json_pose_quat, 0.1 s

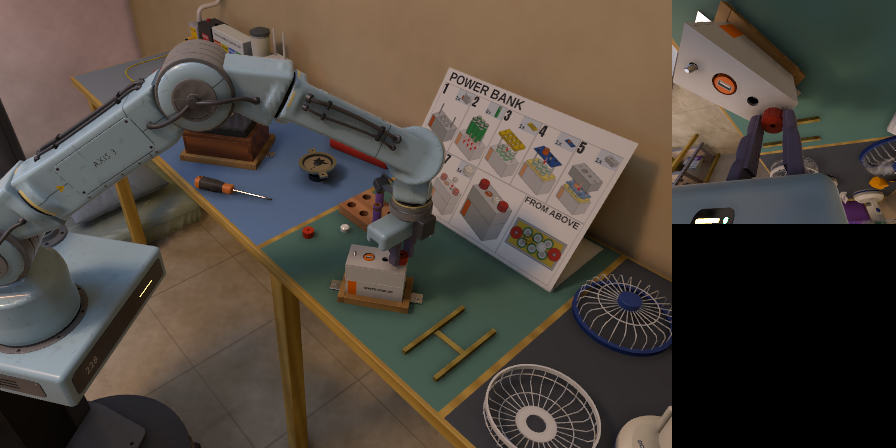R 665 212 104, 0 0 -100, 61 79 0, 22. Base. Camera 706 -486 725, -18 76 -63, 97 23 0
{"arm": {"position": [0.665, 0.212, 0.104], "rotation": [0.002, 0.320, 0.947, 0.000], "gripper": 0.022}, "base": [0.000, 0.000, 0.000]}

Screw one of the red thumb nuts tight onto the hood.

{"arm": {"position": [0.669, 0.208, 0.102], "rotation": [0.002, 0.555, 0.832, -0.001], "gripper": 0.013}}
